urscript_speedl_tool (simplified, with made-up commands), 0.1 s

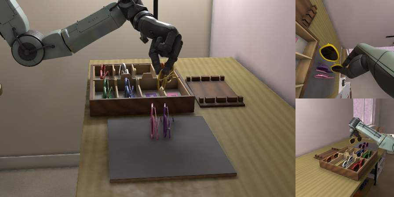R 43 312 1081, -12 67 -74, 92 -20 -33, 0, tips 19 45 148, 22 63 150, 8 54 75, -13 52 67. Base. Camera 467, 0 35 94, 100 0 0

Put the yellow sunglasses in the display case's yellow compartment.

speedl(in_tool([0.121, -0.106, -0.176, -0.26, 0.06, -0.22]), a=5)
rq_move(254)
set_thumb([0.000, 0.000, 0.000])
set_index([0.000, 0.000, 0.000])
set_middle([0.000, 0.000, 0.000])
set_ring([0.000, 0.000, 0.000])
set_base([0.000, 0.000, 0.00])
